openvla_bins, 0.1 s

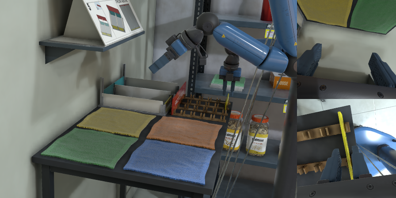R 374 -30 1877, -1 89 45, 96 13 -23, 24. L 32 -116 1389, -72 58 38, -27 26 -92, 94. Base. Camera 1395, 6 -95 -30

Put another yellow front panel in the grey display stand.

128 133 130 128 128 128 65 128 128 128 128 128 128 255 128 128 128
